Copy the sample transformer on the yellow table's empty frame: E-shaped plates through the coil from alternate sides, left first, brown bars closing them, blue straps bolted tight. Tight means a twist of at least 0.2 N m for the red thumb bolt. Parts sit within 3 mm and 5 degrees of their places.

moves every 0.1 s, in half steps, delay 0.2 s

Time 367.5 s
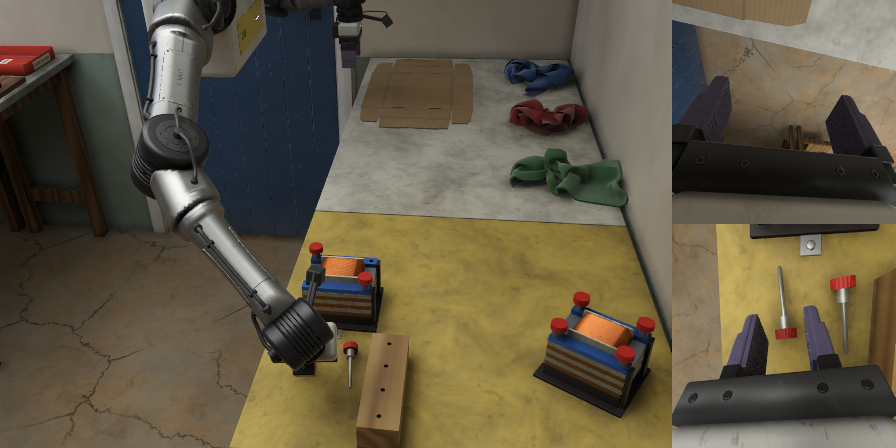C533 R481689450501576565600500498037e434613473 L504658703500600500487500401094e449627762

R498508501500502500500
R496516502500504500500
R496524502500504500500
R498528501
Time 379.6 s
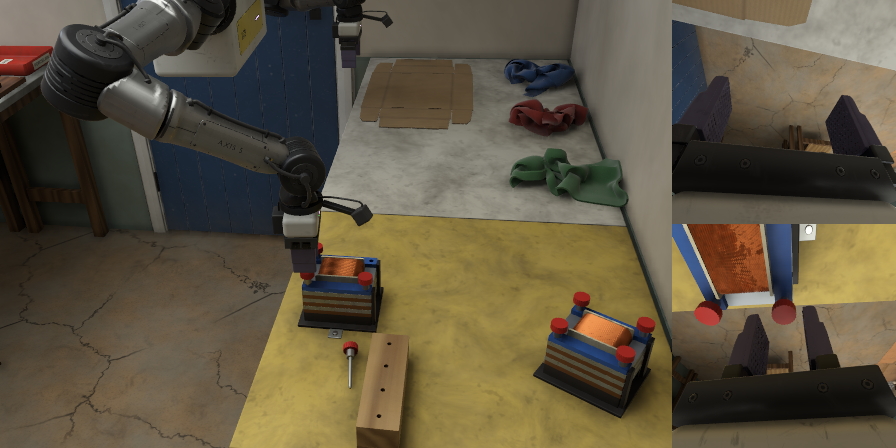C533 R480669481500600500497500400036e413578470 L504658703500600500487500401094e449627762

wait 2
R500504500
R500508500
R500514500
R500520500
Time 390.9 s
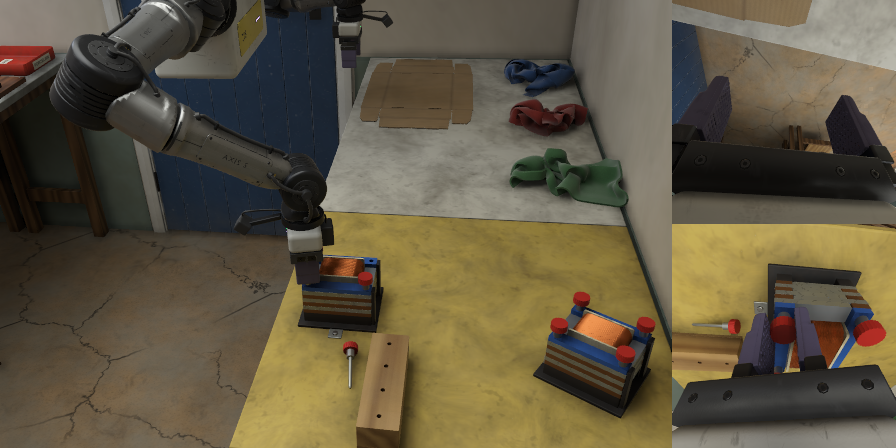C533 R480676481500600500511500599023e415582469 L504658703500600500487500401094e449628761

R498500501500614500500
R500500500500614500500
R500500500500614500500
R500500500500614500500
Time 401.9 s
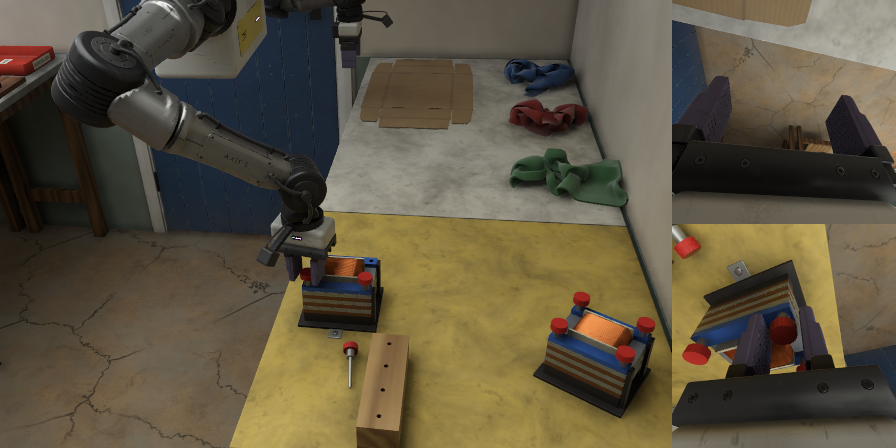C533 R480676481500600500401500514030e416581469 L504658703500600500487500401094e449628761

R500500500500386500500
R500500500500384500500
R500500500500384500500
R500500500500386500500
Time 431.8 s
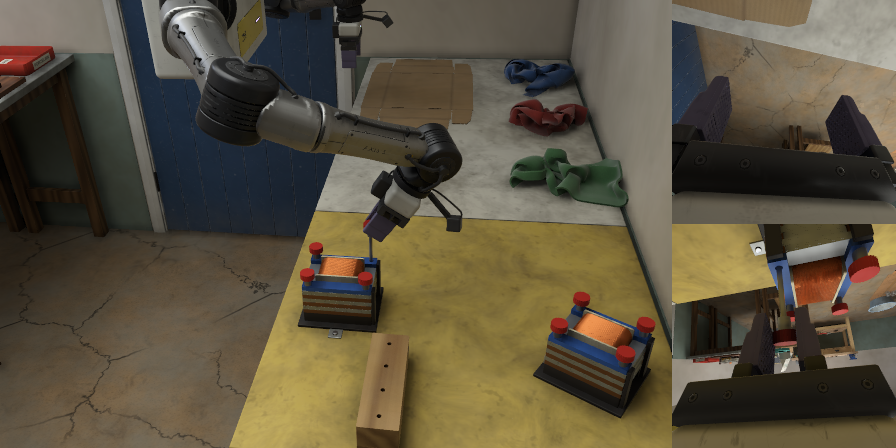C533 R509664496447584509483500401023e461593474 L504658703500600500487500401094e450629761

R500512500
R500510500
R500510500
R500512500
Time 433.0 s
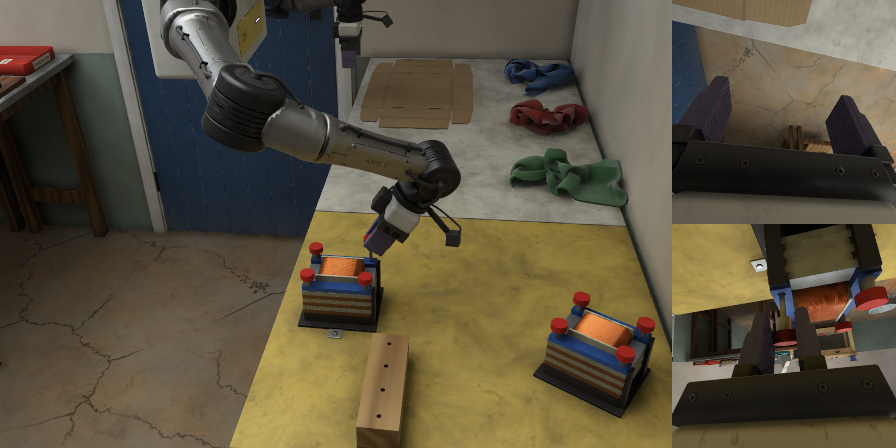C533 R509672496447584509483500401023e463596475 L504658703500600500487500401094e450629761

R500512500
R500512500
R500512500
R502512499
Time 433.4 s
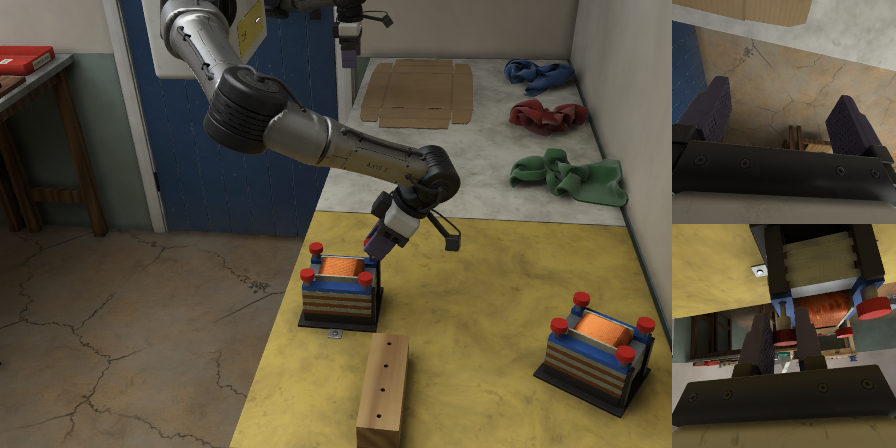C533 R509674496447584509483500401023e464597476 L504658703500600500487500401094e450629761

R502510499
R500508500
hold
hold
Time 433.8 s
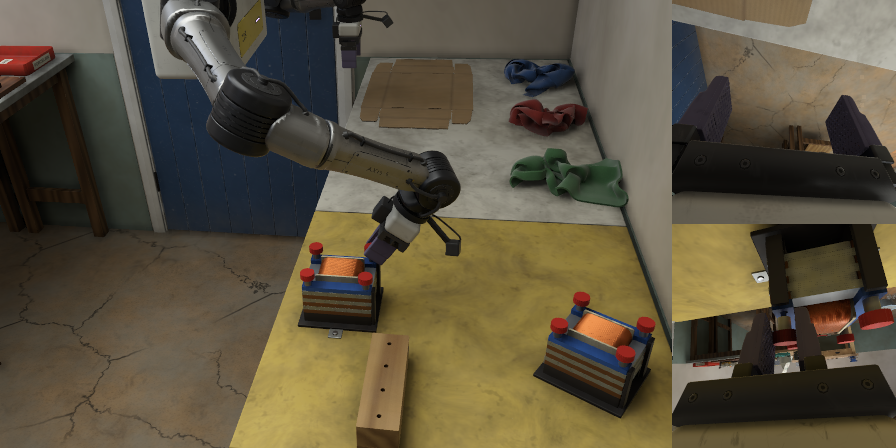C533 R510676496447584509483500401023e465598476 L504658703500600500487500401094e450629761

R500500500500500500510
R500500500500500500508
hold
hold
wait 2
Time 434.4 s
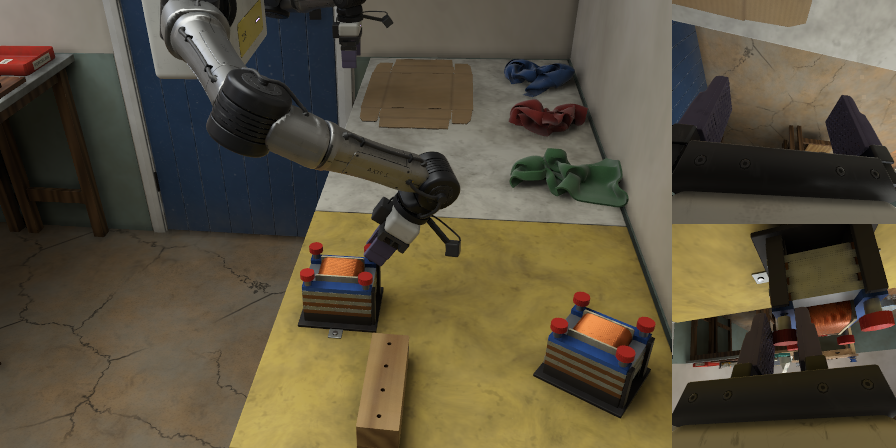C533 R510676496447584509483500401032e465598476 L504658703500600500487500401094e450629761

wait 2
R502496499
R506488499
R510476498
R514468498502498499505
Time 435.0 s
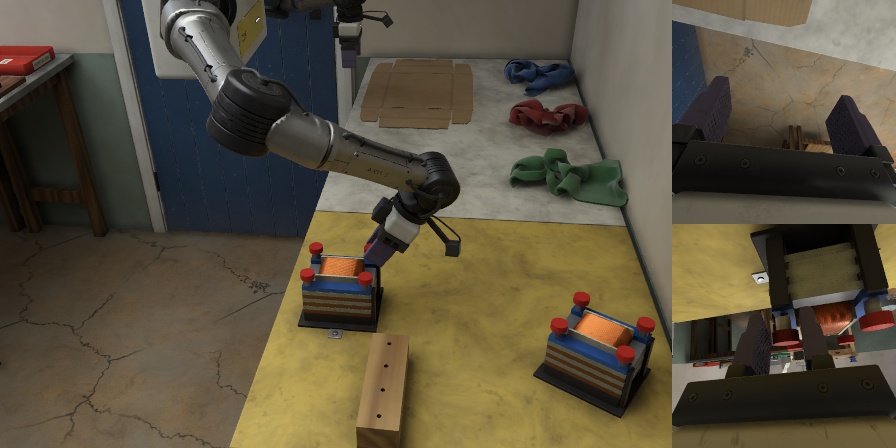C533 R510676496447584509483500401031e465597476 L504658703500600500487500401094e450629761

R512468497501496493500
R506476499500490485500
R496488500499484474500
R492496501501476464500e447480480
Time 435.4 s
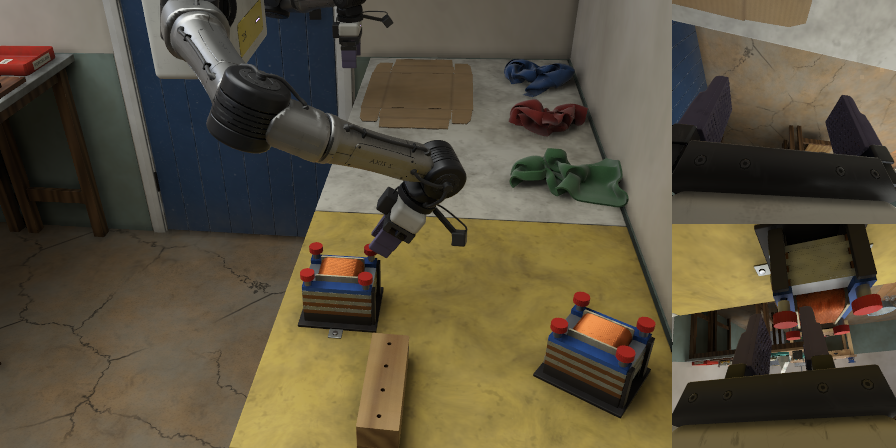C533 R512670496449586509485501401032e463595475 L505658703500600500487500401094e450629761

R487500501502472455500
R487500501501468449500
R486500502501470453500
R488498503502476462500
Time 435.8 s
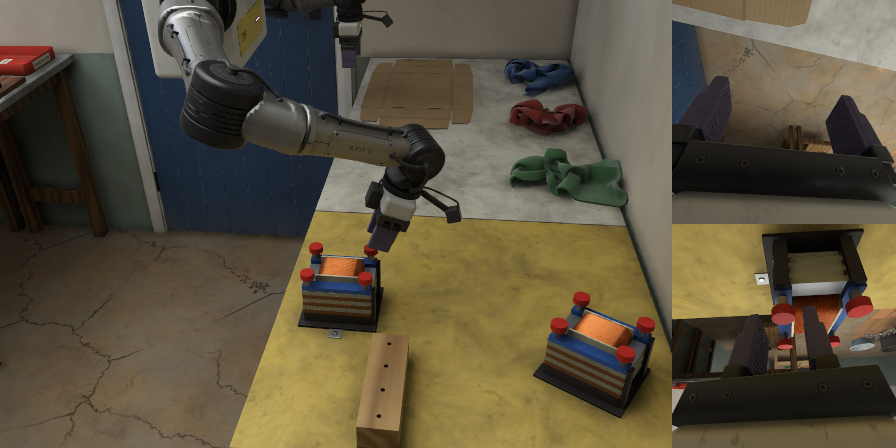C533 R511669496473596502503503400036e449592471 L505658703500600500487500401094e449628761

R495498502501484473500
R498498501501490482500
hold
hold
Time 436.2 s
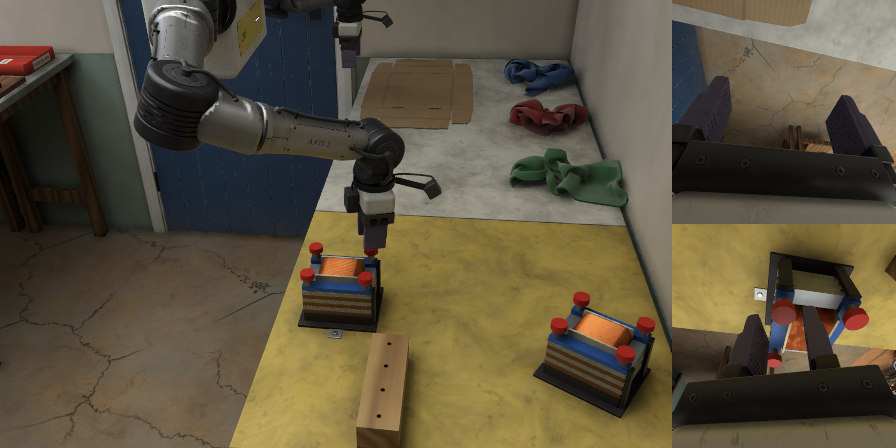C533 R509669497498600500520500402036e439591469 L504658703500600500487500401094e449628761

hold
R500504500
R498508501
R498516501
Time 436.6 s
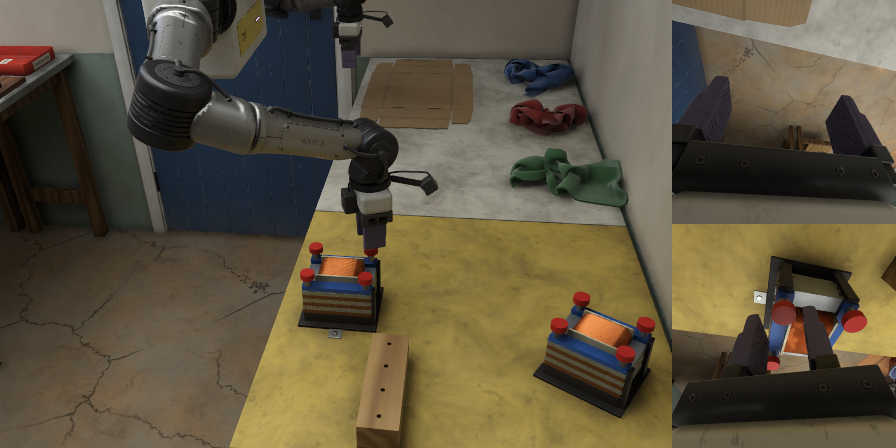C533 R509669496500600500521500402036e438591469 L504658703500600500487500401094e450628761

R500520500
R500524500
R500522500
R500518500
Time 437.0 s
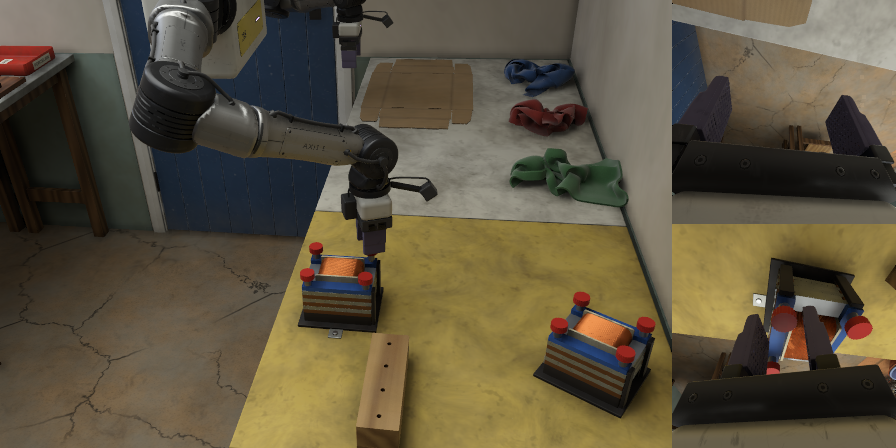C533 R508673497500600500521500402036e440592469 L504658703500600500487500401094e450628761

R500512500
hold
hold
R500500500500500500464
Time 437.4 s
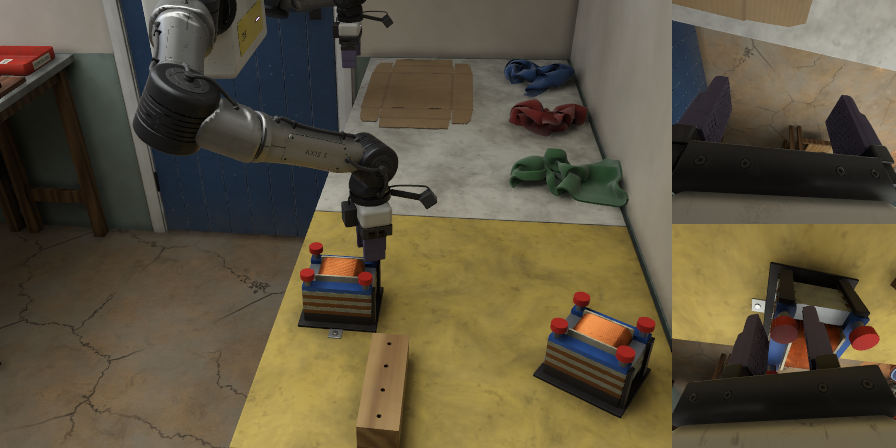C533 R508675497500600500520500402036e441592469 L504658703500600500487500401094e450628761

hold
hold
hold
hold
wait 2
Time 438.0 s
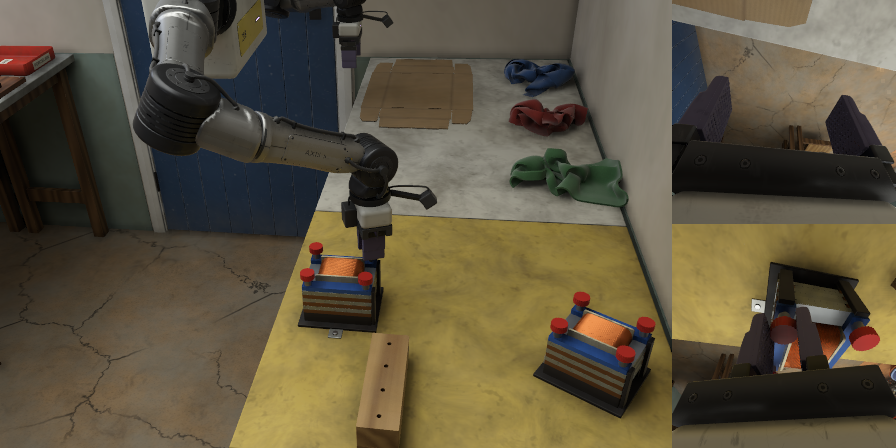C533 R508675497500600500520500402024e441592469 L504658703500600500487500401094e450628761

hold
R500500500500544500500
R500500500500590500500
R500500500500612500500
R500500500500614500500
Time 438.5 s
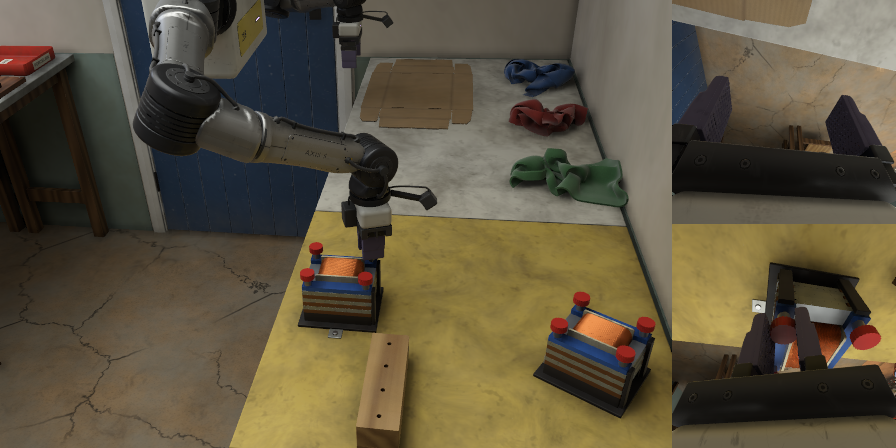C533 R508675497500600500500500400023e440593469 L504658703500600500487500401094e450628761

R500500500500616500500e502494499
R500500500500616500500
R500500500500614500500
R500500500500614500500
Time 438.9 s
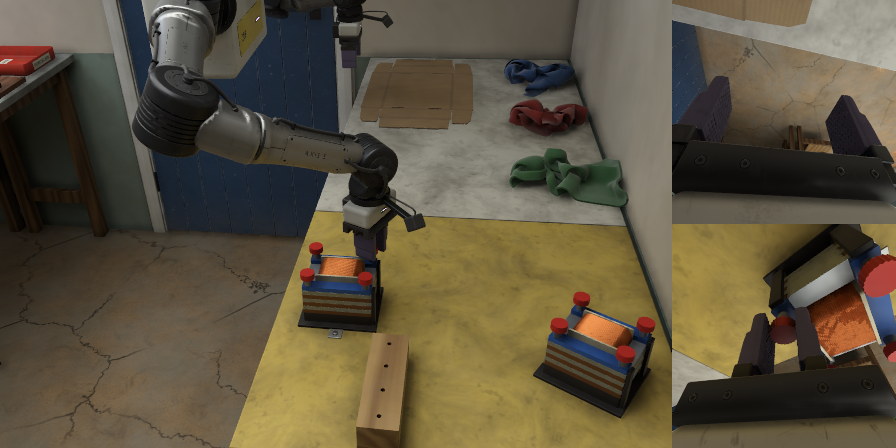C533 R508675497500600500427500431023e441592469 L504658703500600500487500401094e450628761

R500500500500616500500
R500500500500616500500
R500500500500616500500
R500500500500614500500
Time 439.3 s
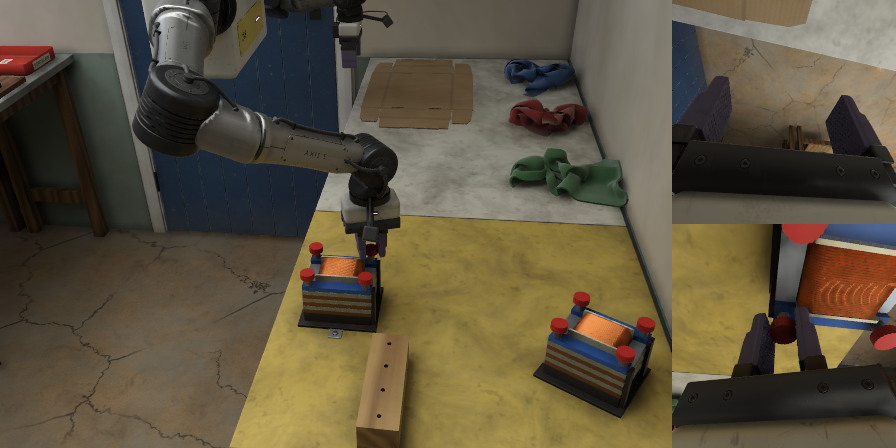C533 R508675497500600500400500506023e440593469 L504658703500600500487500401094e449628761

R500500500500614500500
R500500500500616500500e502496499
R500500500500614500500
R500500500500614500500
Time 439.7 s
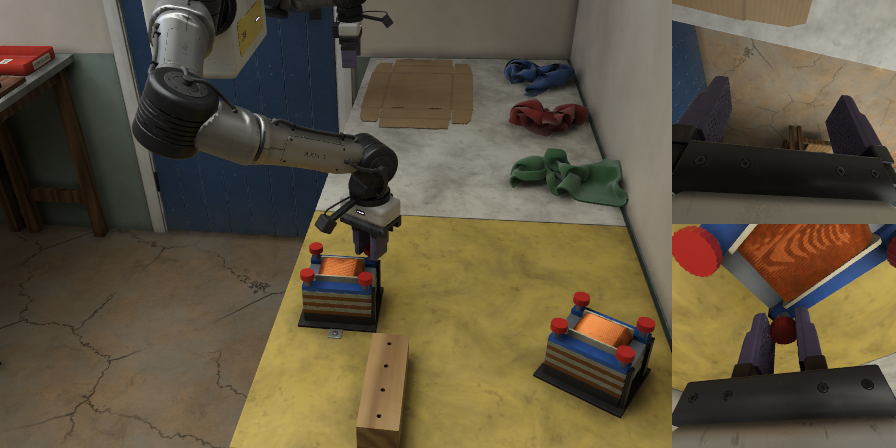C533 R508675497500600500437500577023e440593469 L504658703500600500487500401094e450628761

R500500500500614500500
R500500500500616500500
R500500500500614500500
R500500500500616500500
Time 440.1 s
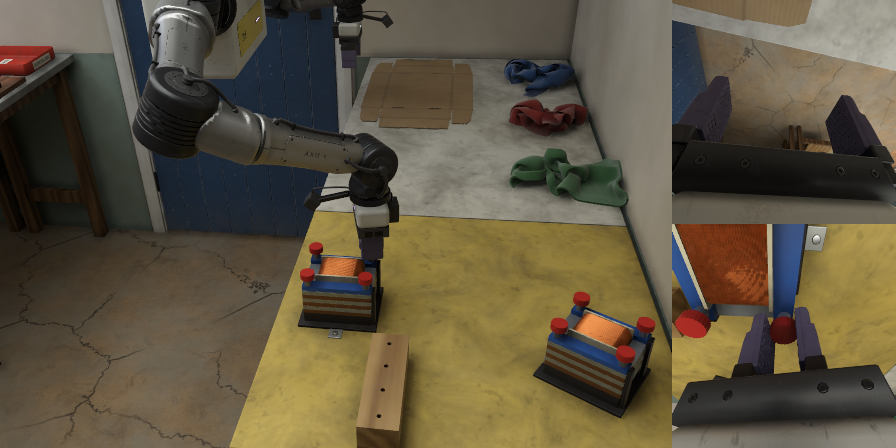C533 R508675497500600500513500599023e440594469 L504658703500600500487500401094e450629761

R500500500500616500500e502494499
R500500500500614500500
R500500500500614500500
R500500500500616500500
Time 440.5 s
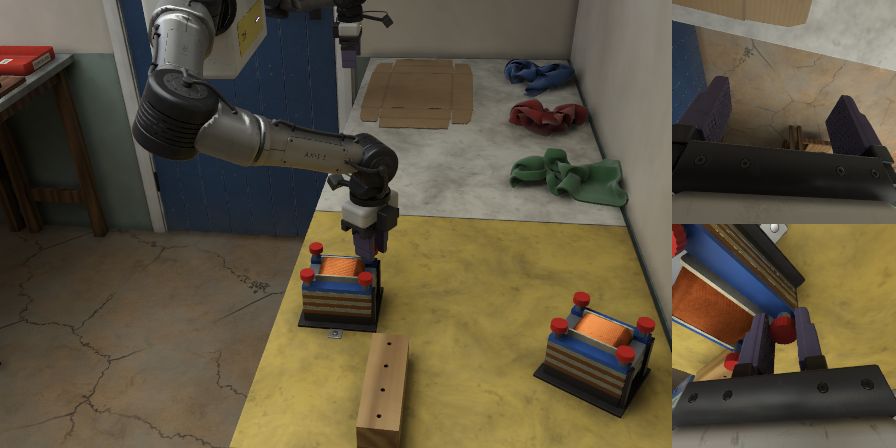C533 R508675497500600500581500558023e440593469 L505658703500600500487500401094e450628761

R500500500500614500500
R500500500500614500510
R500500500500614500507
R500500500500608500500
